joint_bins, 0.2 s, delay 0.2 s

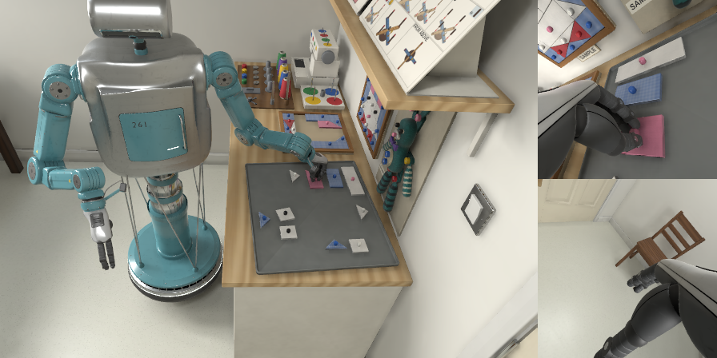R joints 12 26 -26 128 5 -88 36, 422 -185 46, 0 0 -100, 100 0 0, 96, tips 15 -12 123, 21 106 124, 4 106 125. L joints -3 19 33 115 -16 -110 76, 254 561 28, 0 0 -100, 38 -92 0, 6, tips 15 -35 125, 24 -57 126, 6 -57 126. Torso joints 312. Base. Camera 1211 4 986, -69 26 -67, 30 95 6

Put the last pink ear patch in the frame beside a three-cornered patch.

128 128 128 128 128 128 128 255 128 128 128 128 128 128 128 128 128 126 133 134 138 134 121 118 0 128 128 128 128 129 128 128 128 128 128 128 128 128
